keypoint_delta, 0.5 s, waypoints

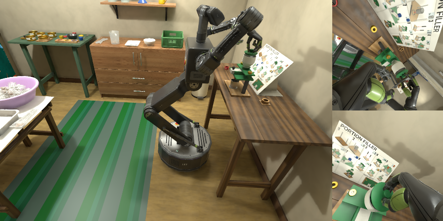R 594 370 1216, 0 100 -2, 98 0 -18, 17, tips 15 31 124, 24 63 126, 6 62 125, -10 43 56, -22 42 51. L 580 336 1407, -5 -20 -98, -1 -98 20, 28, tips 15 -25 124, 24 -68 126, 7 -68 125, -10 -40 66, -21 -39 59. Base. Camera 1476, 2 60 80, 100 -3 0

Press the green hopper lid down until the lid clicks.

R502520499512500499483500504t501512497i499494498m500496499r500500500l501499501 L500500500500504499499496501t500500500i500500500m500500500l500500500 B500500500
